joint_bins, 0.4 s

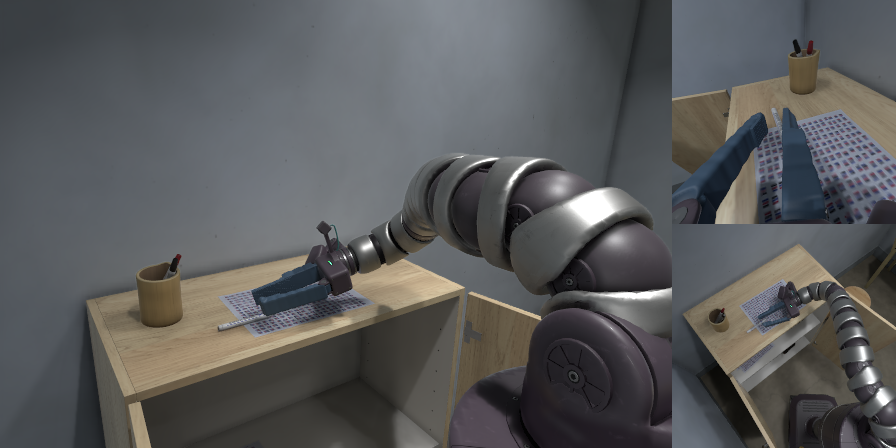R joints -35 32 15 7 66 33 49, 537 463 51, -41 86 -30, 89 45 7, 29. Torso joints 428. Camera -339 215 488, 95 10 -29, 11 -99 3

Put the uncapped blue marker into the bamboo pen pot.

129 129 127 128 131 128 127 64 129
